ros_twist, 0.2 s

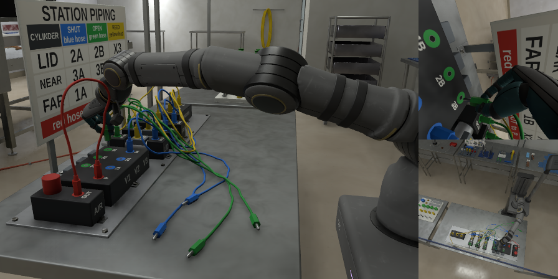R 712 -175 97, -2 -56 -83, 100 -2 -1, 3, tips 11 27 105, 13 48 106, 6 38 53. Base. Camera 298 604 357, 19 -93 -31, -98 -20 0

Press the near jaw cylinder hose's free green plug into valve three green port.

twist: {linear: {x: 0.000, y: 0.000, z: 0.000}, angular: {x: 0.00, y: 0.00, z: 0.00}}
gripper: {position: 0.000}
thumb: {thumb_x: 0.000, thumb_y: 0.000, thumb_z: 0.000}
index: {index_x: 0.000, index_y: 0.000, index_z: 0.000}
middle: {middle_x: 0.000, middle_y: 0.000, middle_z: 0.000}
cmd_vel: {linear: {x: 0.000, y: 0.000}, angular: {z: 0.00}}
